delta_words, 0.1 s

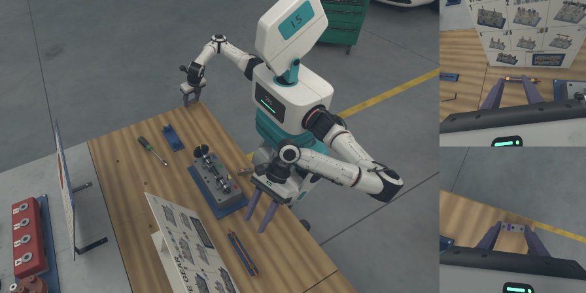R -205 981 1249, -21 94 27, 78 0 62, 64. L 71 833 435, -37 82 -43, -66 10 75, 50. Base. Camera 1025, -4 73 68, 100 5 0

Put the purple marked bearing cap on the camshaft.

R right 10 up 26 near 37 ccw 10 close 10 L right 0 B500500500
